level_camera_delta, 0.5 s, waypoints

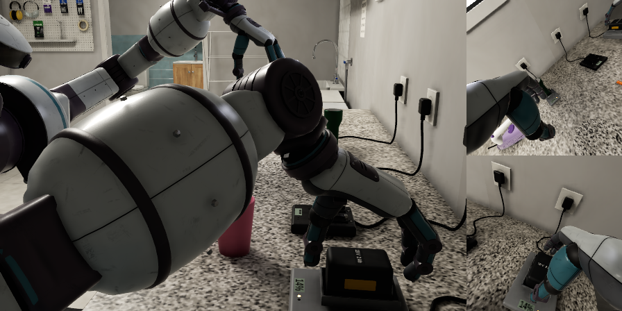R 163 283 546, 3 97 26, 99 0 -13, 104, tips 22 -4 153, 30 120 155, 6 120 154. L 61 122 1249, -1 100 0, -92 -1 40, 70, tips 21 -13 153, 30 -103 155, 6 -103 154. Camera 370, 0 26 97, 100 1 0

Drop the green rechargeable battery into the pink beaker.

R500456500500500500501t500499500i500500500m500500500 L500500500500500500501t500500500i500499500m500500500
